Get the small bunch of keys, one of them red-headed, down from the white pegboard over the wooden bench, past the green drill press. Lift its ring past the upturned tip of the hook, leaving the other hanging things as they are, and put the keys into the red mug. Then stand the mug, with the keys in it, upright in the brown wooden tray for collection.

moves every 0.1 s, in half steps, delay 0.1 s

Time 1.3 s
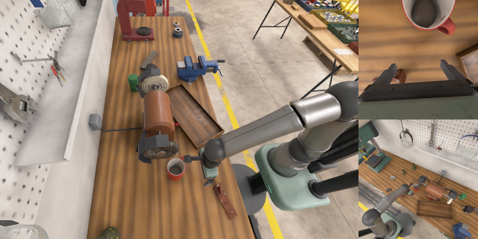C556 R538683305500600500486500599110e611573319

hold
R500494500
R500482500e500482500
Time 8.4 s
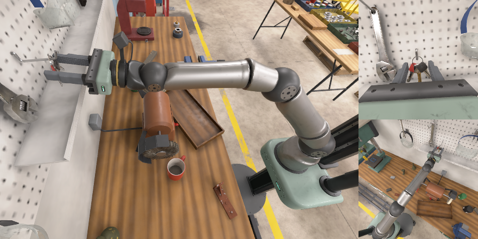C556 R430565327402483489489500599049e578581338

R500500500
hold
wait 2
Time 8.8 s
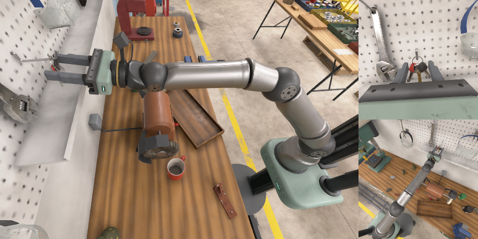C556 R430565327402483489489500599049e578581338

R504498501501500496500
R509496502501500489500
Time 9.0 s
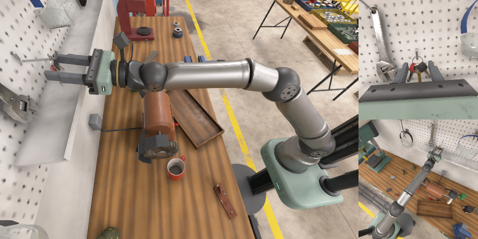C556 R430565327402483489489500599049e578581338

R511498503501500483500
R511500501504500476500
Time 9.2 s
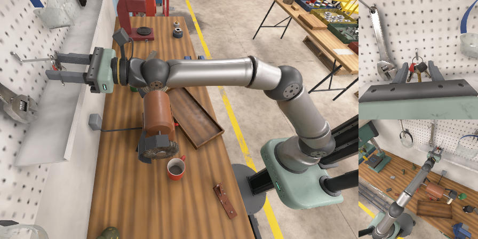C556 R431565327401488489489500599049e579580339

R511502501504500472500
R511502503502500472500
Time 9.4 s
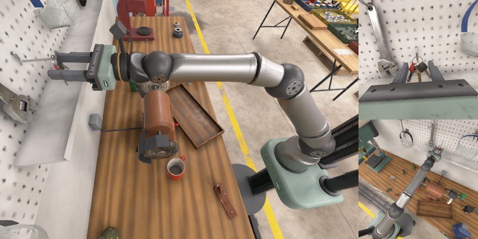C556 R432565327401498489489500599049e580579340

R511500501502500479500
R509496502503500482500
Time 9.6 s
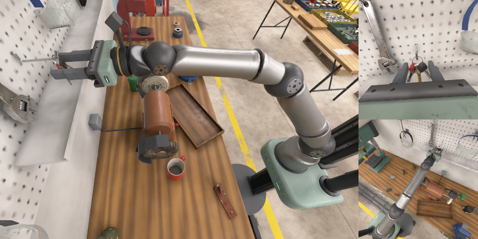C556 R434565327401508489489500599049e580579341

R509488502501500487500
R509482504500500492500
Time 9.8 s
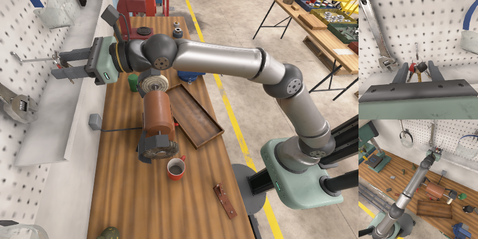C556 R435565327402515489489500599049e580580341

R511480501500500494500
R511480501502500493500
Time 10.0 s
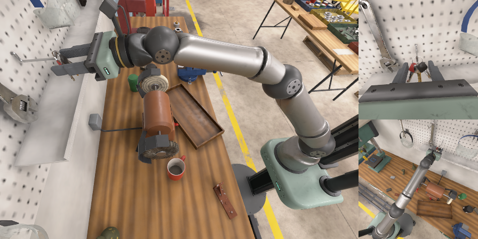C556 R436562328402517489489500599049e579580340

R515484502
R523488502501498496500
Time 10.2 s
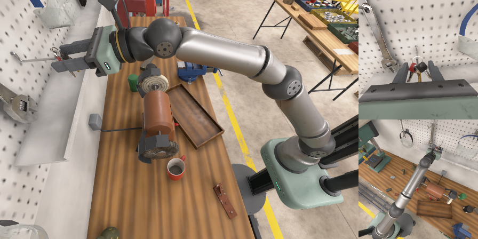C556 R437560328403520489489500599049e579580339

R545490504
R565500500500502500500e582432526
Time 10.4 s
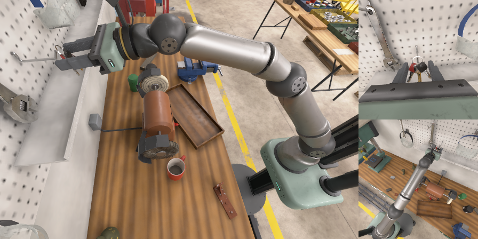C556 R440559328403521489488500599049e581578340

R575524485501508502500e600420492
R571546471500514500500e595426446
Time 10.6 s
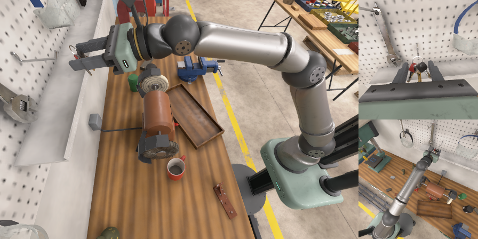C556 R448560328403520490490500600049e590570343

R552546472499514498500e569448434
R537532483500510500500e542470442
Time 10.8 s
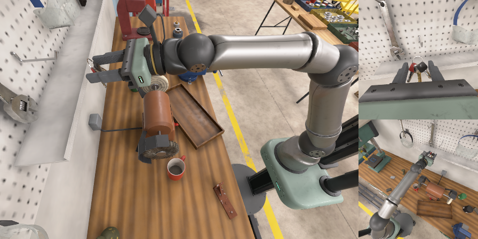C556 R455565324402520496496500600049e601562337

R525528486500508500500
R526528482500508500500
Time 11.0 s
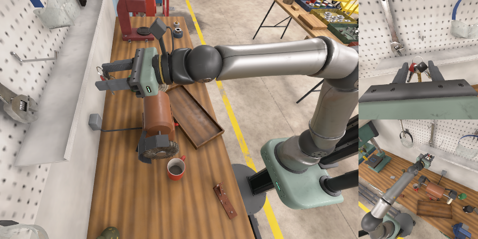C556 R459569323402520499499500600049e606558331

R527526484500508500500
R526522488500508500500
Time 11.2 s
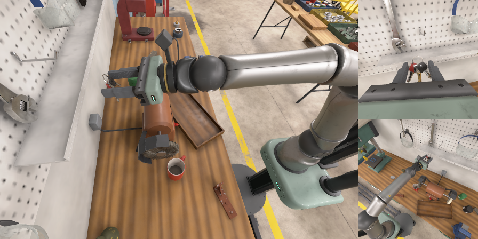C556 R462572320402520502501500600049e609556324

R522524490500508500500
R524522489500506500500
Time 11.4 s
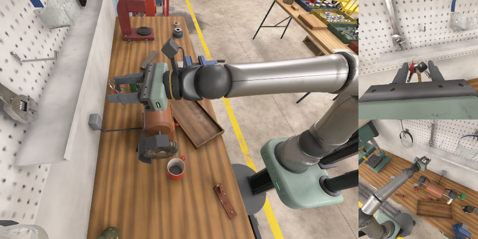C556 R465574319402520504504500600049e612556317

R524520489500506500500
R523520491500508500500
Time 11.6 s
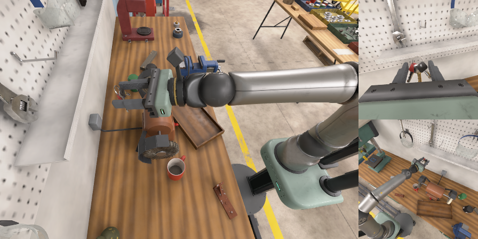C556 R467577317402520506506500600049e614555310

R523522485502508499500
R530530483502510499500
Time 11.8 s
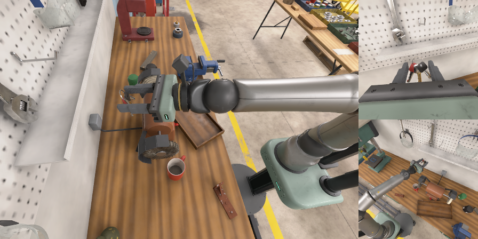C556 R470579316402520509509500600049e616556304

R538538481501512502500
R543542475501512502500e528538388
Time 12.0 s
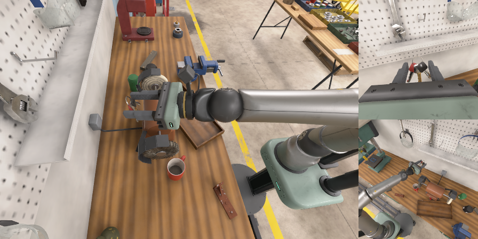C556 R474583314403520512513500599049e618557296

R549552474501516502500e530552379
R553562474501522502500
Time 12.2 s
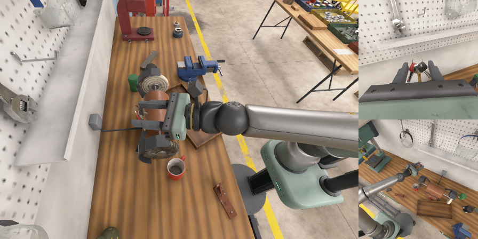C556 R479588311403519517517500599049e621561284

R551564475501528502500
R548562478501530502500
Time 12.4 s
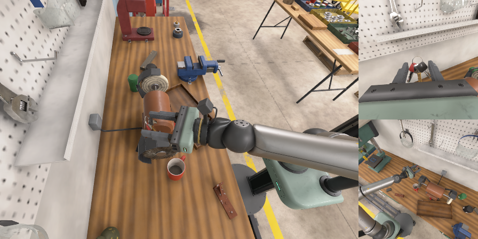C556 R485595308405518525526500597049e625568270

R543562483502530501500
R538562487502532501500
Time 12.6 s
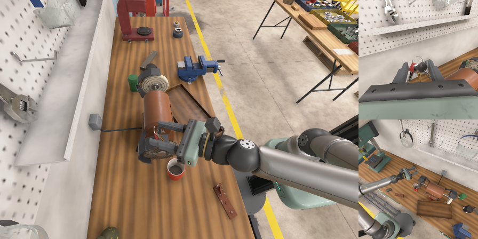C556 R490602305408517536536500593049e628578258

R534564488501532502500
R532564489500530500500
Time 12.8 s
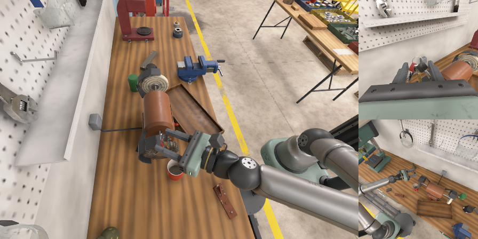C556 R494609304413516547547500588049e630588248

R529562492500530500500
R526560495501530502500
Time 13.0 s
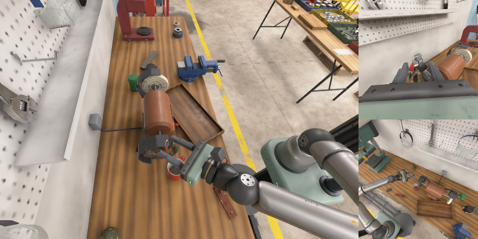C556 R498616303419516556557500582049e631598242

R520562498502530501500e490568474
R519564501502532499500e484564480
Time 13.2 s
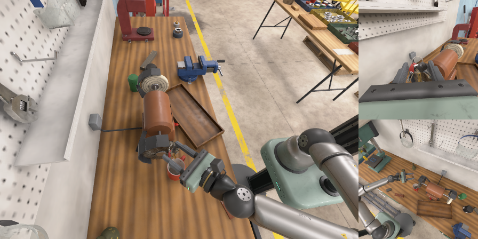C556 R500622302426515565566500575049e630607238

R520572503500532500500e480566483
R520586503501530502500e479572485
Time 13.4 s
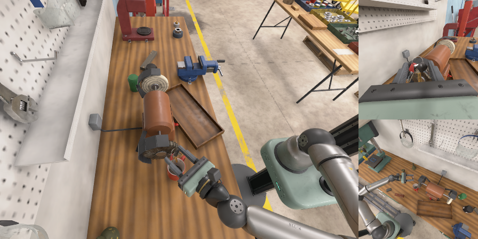C556 R502630302435515574575500566049e629614236

R517592508502528501500e470576490
R513590511502530499500
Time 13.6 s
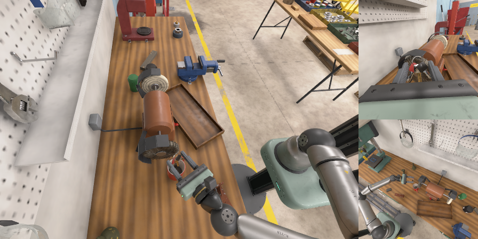C556 R505640303443514581582500557049e626622234

R512586511500528500500
R508580512501526502500
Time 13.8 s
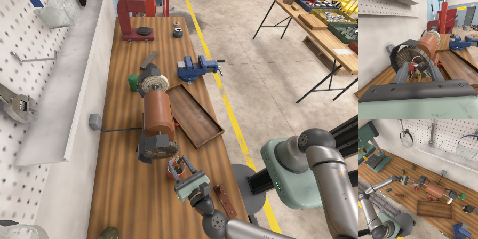C556 R506650304453513587588500547049e623630233

R505562511502520499500
R502542508500514500500
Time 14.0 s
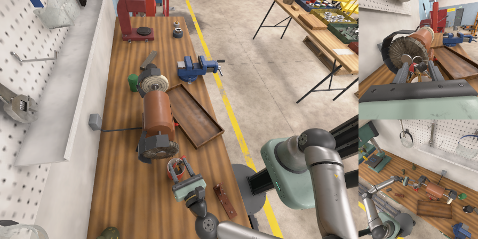C556 R507658305461512591592500539049e618637234

R504520505500508500500
R501508502
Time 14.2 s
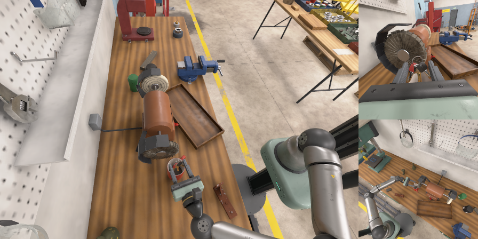C556 R507662306465512593594500535049e616640235

hold
hold
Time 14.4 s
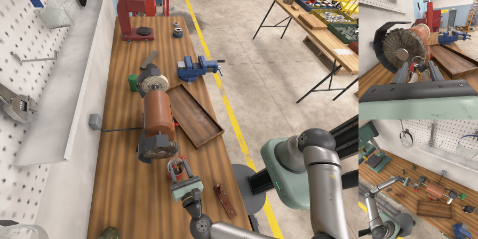C556 R507662306466512593594500534049e615641235

R496504509
R493512521
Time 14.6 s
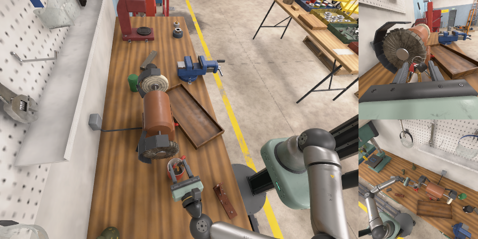C556 R507662306466512593594500535049e615641235

R494520523
R495524518
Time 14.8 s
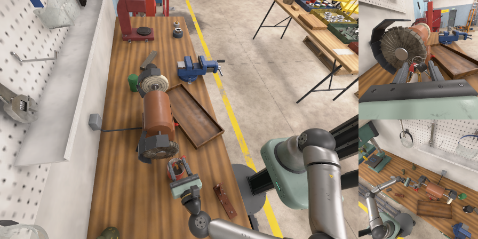C556 R506664309466512593594500534049e614642235

R496528509
R499530502
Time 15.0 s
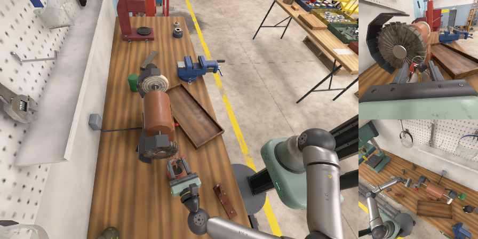C556 R506667311466512593594500534049e613643236

R500526500
R500522500500500500540
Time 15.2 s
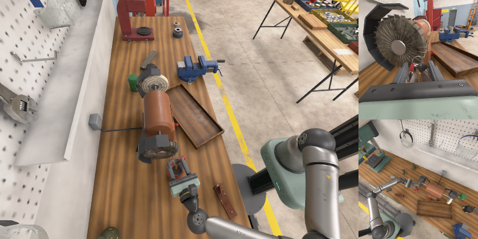C556 R506670311466512593594500535049e613645236

R500514500500500500540
R500504500500500500540
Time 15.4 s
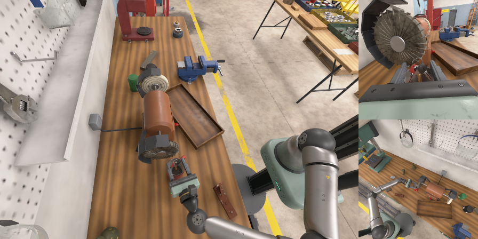C556 R506672311466512593594500535072e612647236

R500500500500500500522
hold
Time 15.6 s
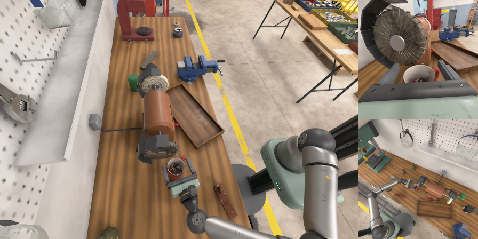C556 R506673311466512593594500534109e612647236

hold
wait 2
R502504499496502499500
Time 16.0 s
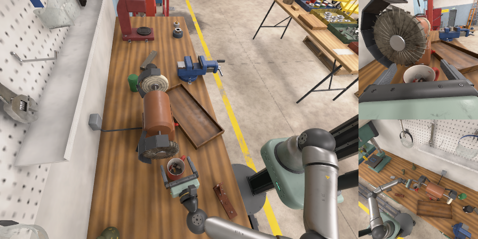C556 R506673311466512593594500535109e612647236

R503510497489506499500
R503516495484512496500
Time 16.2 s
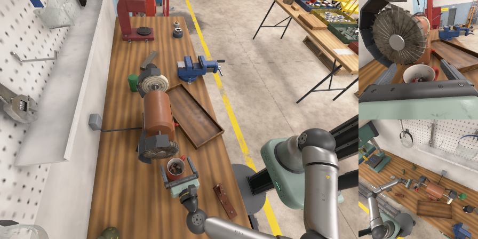C556 R506673311467514593594500533109e612646236

R503520495480514495500
R503524497476516495500
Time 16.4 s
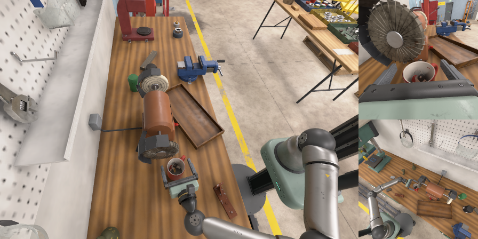C556 R506675310472521594596501528109e610643237

R503526497474518495500
R502526499474518495500
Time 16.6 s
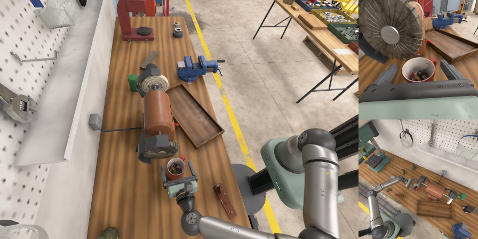C556 R507678310478531593598502522109e607639239

R504526501474518495500
R504524501476518495500
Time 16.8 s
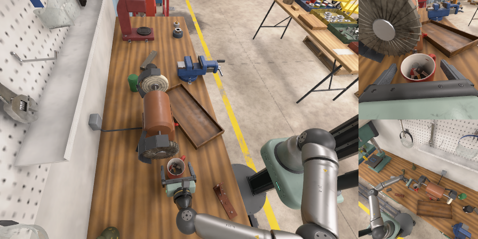C556 R507681310485540590599502515109e603635241

R501520502478516496500
R501516502482510497500
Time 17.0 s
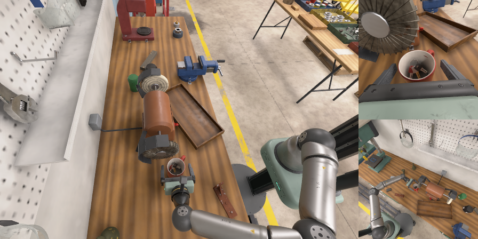C556 R508684310492548587600501508109e599631244

R501510502489506497500
R502506499
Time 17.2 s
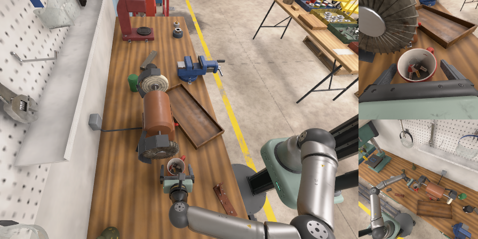C556 R508685310496553584600500505109e596628246

R501502502498502501500
hold
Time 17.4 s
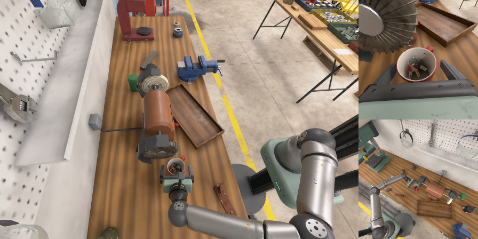C556 R508686310497555584600500504109e595628247

R498500501500500500460
R500500500500500500460
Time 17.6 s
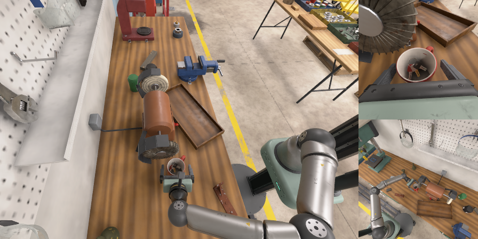C556 R508686310497555584600500503109e595627247

R500500500500500500460
R500500500500500500460
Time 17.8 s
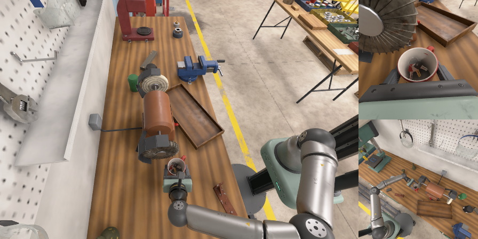C556 R508686310497555584600500503078e595627247

R500500500500500500490
R500500500500500500490
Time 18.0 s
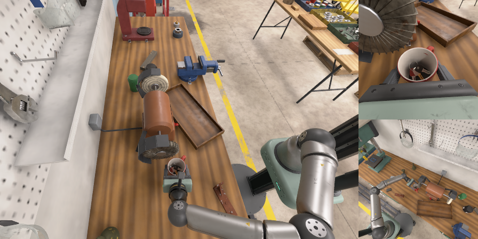C556 R508686310497555584600500503078e595627247

R500500500500500500490
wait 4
R516492499
